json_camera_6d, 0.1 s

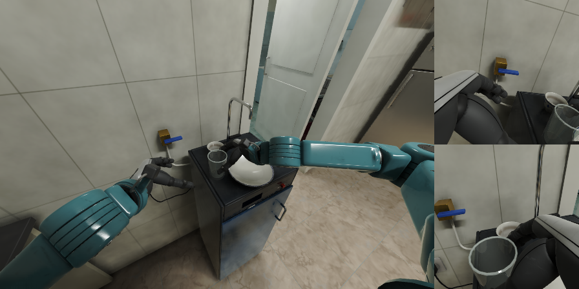R 14 56 505, -71 55 44, 4 -59 81, 80, tips 15 -1 125, 21 95 126, 4 94 126. L -108 78 401, 61 17 77, 65 44 -62, 96, tips 15 9 124, 21 -102 125, 4 -102 125. Camera 416, 0 -81 -59
{"right": {"position": [0.014, 0.056, 0.505], "rotation": [-0.705, -0.591, -0.392, 0.044, -0.589, 0.807], "gripper": 0.080, "thumb": [0.015, -0.001, 0.125], "index": [0.021, 0.095, 0.126], "middle": [0.004, 0.094, 0.126]}, "left": {"position": [-0.108, 0.078, 0.401], "rotation": [0.444, -0.882, -0.158, 0.652, 0.439, -0.618], "gripper": 0.096, "thumb": [0.015, 0.009, 0.124], "index": [0.021, -0.102, 0.125], "middle": [0.004, -0.102, 0.125]}}

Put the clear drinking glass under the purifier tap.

{"right": {"position": [0.034, 0.041, 0.493], "rotation": [-0.705, -0.591, -0.393, 0.044, -0.589, 0.807], "gripper": 0.081, "thumb": [0.015, -0.001, 0.125], "index": [0.021, 0.095, 0.126], "middle": [0.005, 0.095, 0.126]}, "left": {"position": [-0.098, 0.078, 0.410], "rotation": [0.444, -0.882, -0.158, 0.652, 0.439, -0.618], "gripper": 0.096, "thumb": [0.015, 0.009, 0.124], "index": [0.021, -0.102, 0.125], "middle": [0.004, -0.102, 0.125]}}
